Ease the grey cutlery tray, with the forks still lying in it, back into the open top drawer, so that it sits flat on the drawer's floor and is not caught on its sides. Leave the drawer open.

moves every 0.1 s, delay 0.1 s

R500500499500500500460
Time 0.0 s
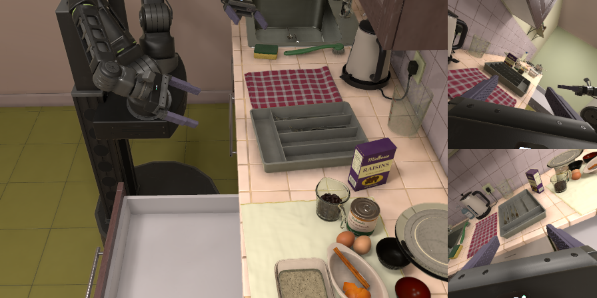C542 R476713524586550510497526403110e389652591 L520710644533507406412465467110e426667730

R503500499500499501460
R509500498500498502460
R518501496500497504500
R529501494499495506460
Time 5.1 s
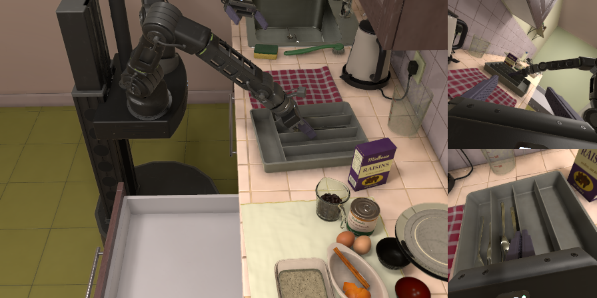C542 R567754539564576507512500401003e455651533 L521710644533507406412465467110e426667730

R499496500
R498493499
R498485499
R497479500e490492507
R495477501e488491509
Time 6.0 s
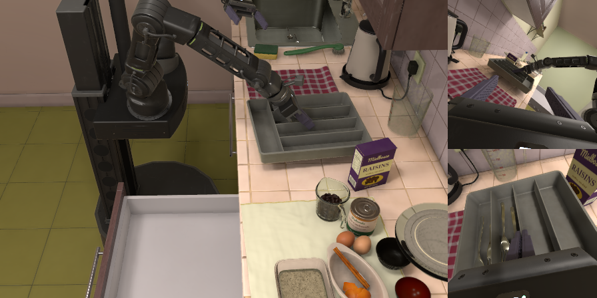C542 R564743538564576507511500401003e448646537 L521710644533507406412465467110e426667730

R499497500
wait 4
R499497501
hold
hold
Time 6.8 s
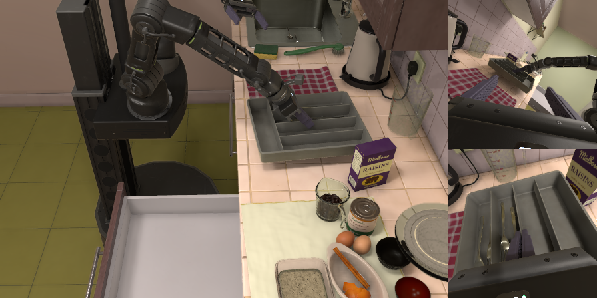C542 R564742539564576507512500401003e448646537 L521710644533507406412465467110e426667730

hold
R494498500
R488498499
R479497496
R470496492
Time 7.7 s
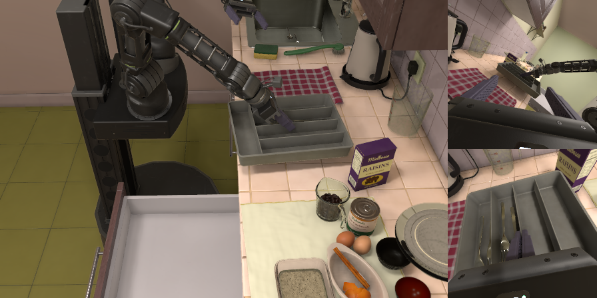C542 R543741532565576507511500401003e429641544 L521710644533507406412465467110e426667730

R451498475
R452498473501502501500
R454498471501503501500
R455498469500504501500
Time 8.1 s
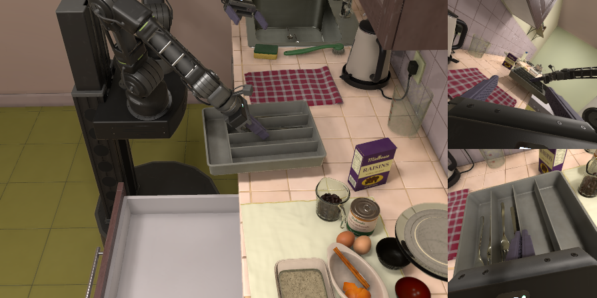C542 R520740519565576506508501400003e416640550 L521710644533507406412465467110e426667730

R455498467
R456499466501503500500
R458500465501504500500
R458501465
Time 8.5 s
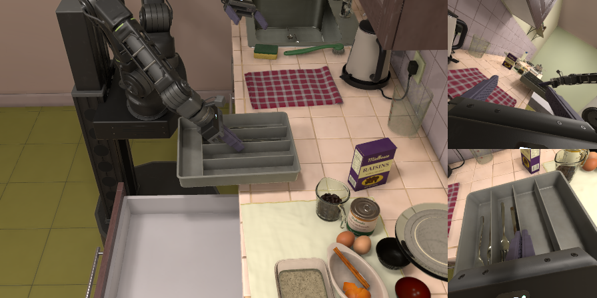C542 R503740506565576503504501400003e410641554 L520710644533507406412465467110e426667730

R458501464500502501500
R459502463501502501500
R460504462501502501500
R460505462
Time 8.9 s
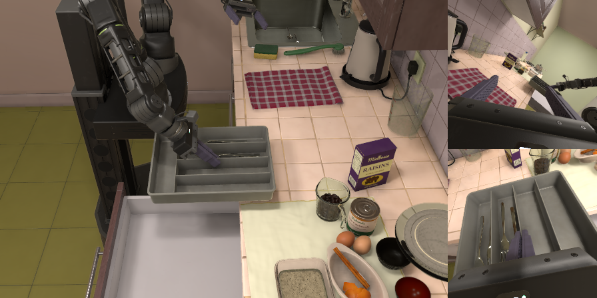C542 R486741490565576502502501400003e412641550 L520710644533507406412465467110e426667730

R462507461
R464509461500501502500
R467513461500501503500
R470517461500501504500
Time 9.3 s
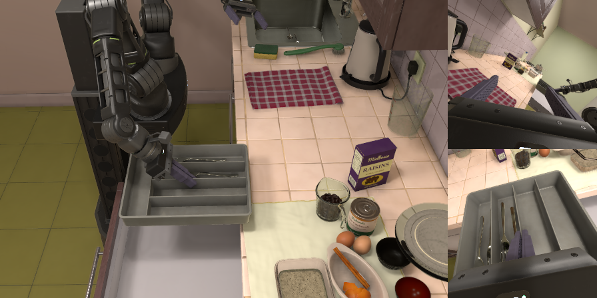C542 R470744472564577502501501400003e425644537 L520710644533507406412465467110e426667730

R477522464500500506500
R484526467500500507500
R491528471500501507500
R496529476500501507500
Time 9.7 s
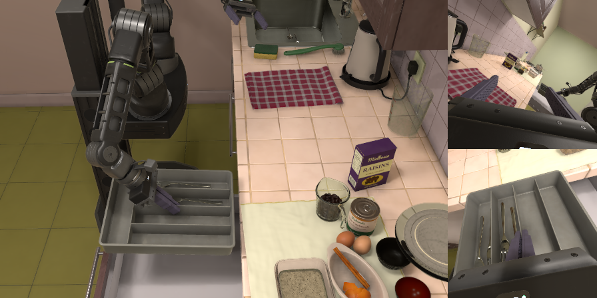C542 R461755456557582502502501400003e442655522 L521710644533507406412465467110e426667730

R502529481500501507500
R507528485500501506500
R512525488
R514523490500500500500
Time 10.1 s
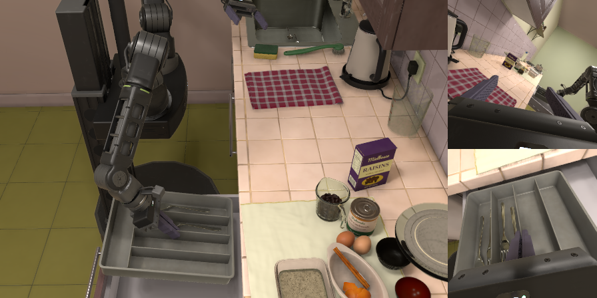C542 R463769448550587501501501400003e449664514 L521710644533507406412465467110e426667730

R513521492500500496500
R511519494500500493500
R508518496500500492500
R506517497500501492500
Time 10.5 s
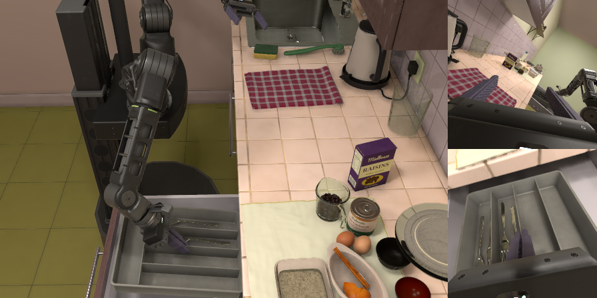C542 R469779444556583501501501400003e451673507 L521710644533507406412465467110e426667730

R504517498501501493500
R503516499501500495500
R501513500500500497500
R500510501500500498500e494507495
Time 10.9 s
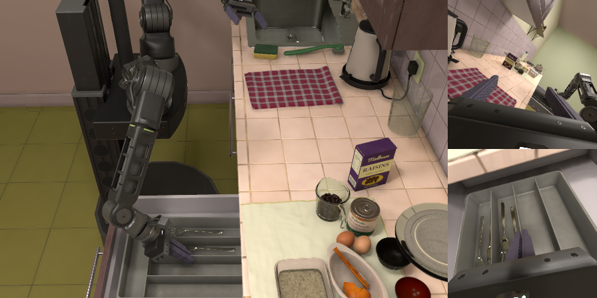C542 R471788443564577502501501400003e449681502 L521710644533507406412465467110e426667730

R499508501
R499505501
R499502501
hold
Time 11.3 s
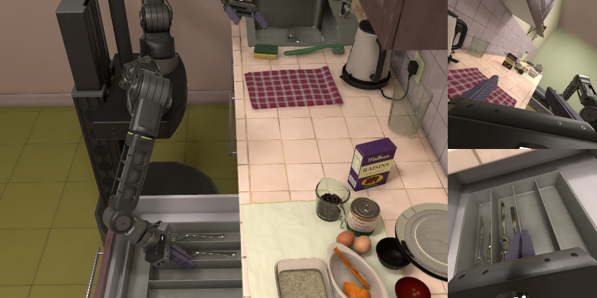C542 R471791442565576501501500400003e448683501 L520710644533507406412465467110e426667730

hold
hold
R500502502501500500513
hold
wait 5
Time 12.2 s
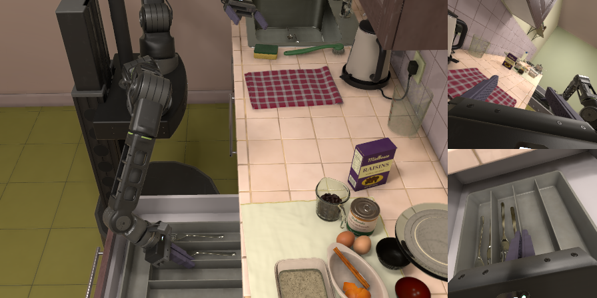C542 R471791442565576501501500400004e448683501 L520710644533507406412465467110e426667730

R500501501
hold
hold
R499496501500500500540
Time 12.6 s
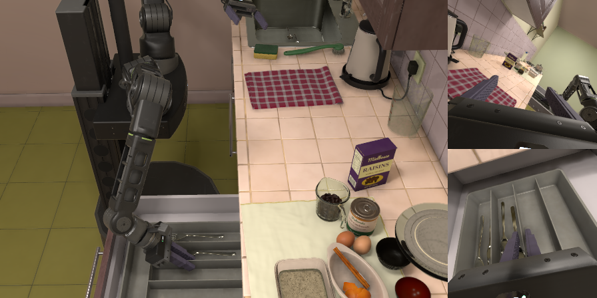C542 R471792443565576502501501400016e448683501 L520710644533507406412465467110e426667730

R498490501500500500540
R495480501500500500535
R492468502
R490458503e487470514
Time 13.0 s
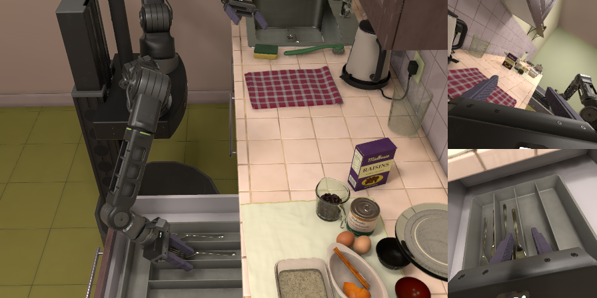C542 R469783443565576502501501400052e447678503 L521710644533507406412465467110e426667730

R488452505e484467517
R485452506
R486456507
R489466506e487480515
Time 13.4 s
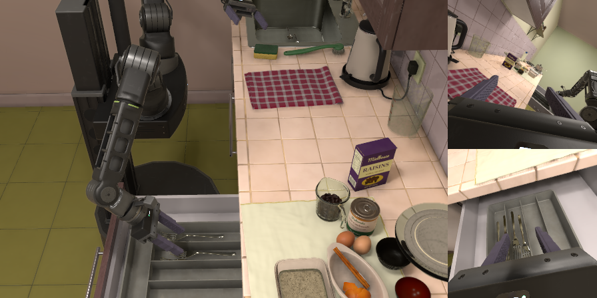C542 R463763445564576501501501400060e441664511 L520710644533507406412465467110e426667730

R492477504e488487511
R495487503
hold
hold
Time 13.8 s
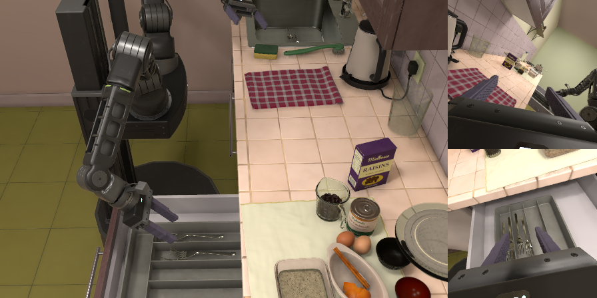C542 R461756446565576502501501400060e437660514 L520710644533507406412465467110e426667730

hold
hold
hold
hold
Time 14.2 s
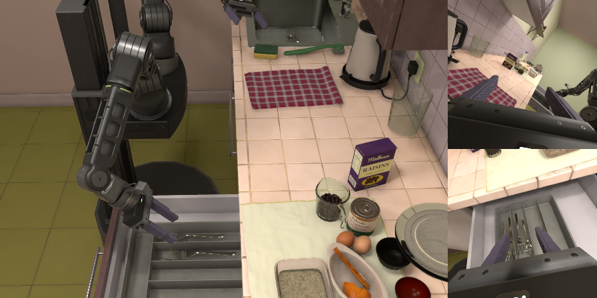C542 R461757446565576502501501400060e437661514 L520710644533507406412465467110e426667730

hold
hold
hold
hold
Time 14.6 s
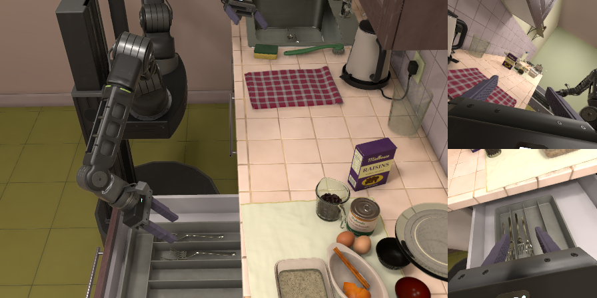C542 R461757446565576502501501400060e437661514 L520710644533507406412465467110e426667730

done
